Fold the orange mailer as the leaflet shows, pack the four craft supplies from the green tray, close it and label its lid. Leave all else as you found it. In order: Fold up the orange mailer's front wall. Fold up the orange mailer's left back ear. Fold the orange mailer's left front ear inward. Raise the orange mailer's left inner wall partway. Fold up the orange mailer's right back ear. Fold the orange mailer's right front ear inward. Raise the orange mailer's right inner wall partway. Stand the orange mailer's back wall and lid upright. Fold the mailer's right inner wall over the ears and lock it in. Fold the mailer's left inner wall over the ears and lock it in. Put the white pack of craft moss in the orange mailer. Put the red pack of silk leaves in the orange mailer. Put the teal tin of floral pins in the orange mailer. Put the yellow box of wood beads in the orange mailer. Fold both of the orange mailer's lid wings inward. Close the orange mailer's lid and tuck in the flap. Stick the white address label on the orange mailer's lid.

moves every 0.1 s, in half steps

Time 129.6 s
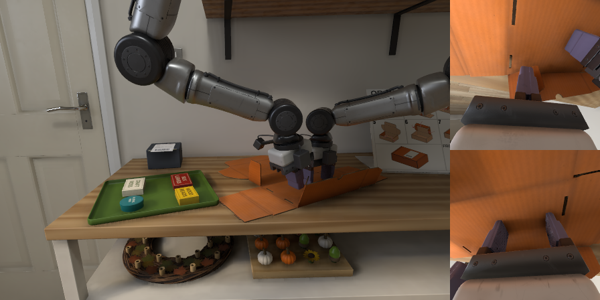C515 R565572427500600500589500546070e630496387 L542563399523597512585474545000e457485393

L534510493
L524508492
L515506493
L506504496
hold
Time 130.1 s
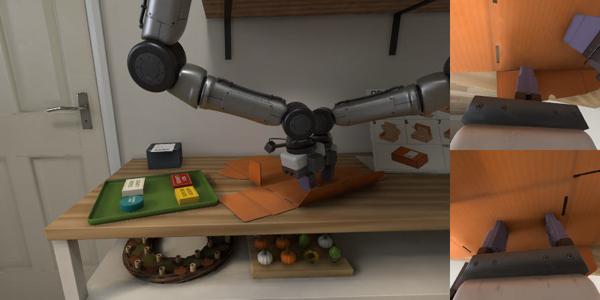C515 R565572427500600500589500546070e629496387 L548565397523597512585474545000e463488392

hold
L481494506
L461488510e465480509
L443486505e452474504
L437490493e448474492
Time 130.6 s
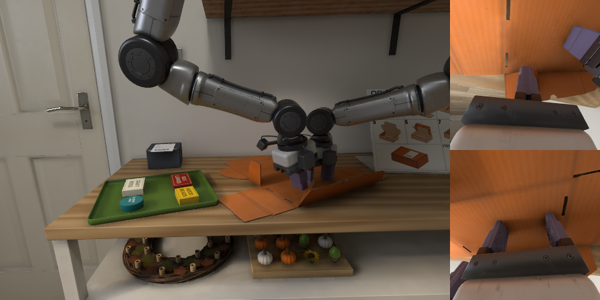C515 R565572427500600500589500546070e630496387 L542563399523597512585474545000e457485393

L438498476e450478480
L442504467500502500500
L424508469499504504500
L400512476497504509500e440464483
L385516479491508520500e446458496
